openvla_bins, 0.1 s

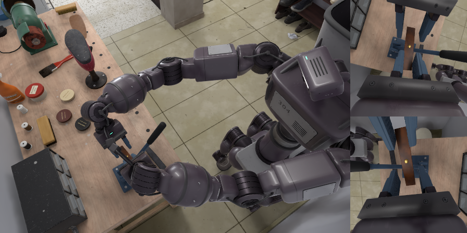R -196 119 825, 40 78 48, -76 57 -30, 44. L -150 157 776, -40 -8 91, 77 -57 29, 22. Camera 1876, -3 -49 -87

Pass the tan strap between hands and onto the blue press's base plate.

127 127 129 128 128 128 119 130 130 127 128 128 128 0
